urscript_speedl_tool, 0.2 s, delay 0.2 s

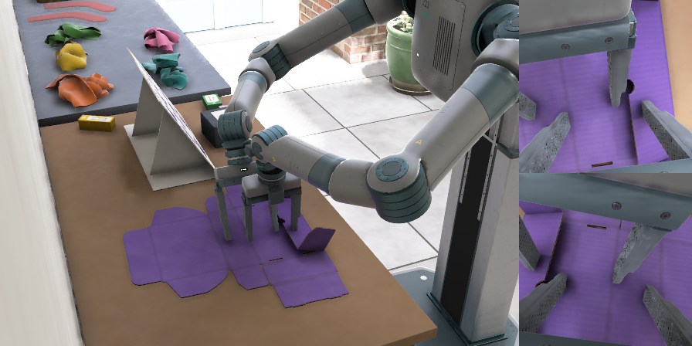R -30 940 1264, 15 86 -49, -95 0 -30, 110. L 19 928 1253, 1 99 14, 96 -5 29, 103. Base. Camera 959, -1 52 85, 100 1 0

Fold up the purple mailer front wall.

speedl(in_tool([0.000, 0.000, 0.000, 0.00, 0.00, 0.00]), a=5) # right
rq_move(36) # right
speedl(in_tool([0.010, 0.030, -0.077, 0.00, 0.00, 0.00]), a=5) # left
rq_move(56) # left
set_base([0.000, 0.000, 0.00])
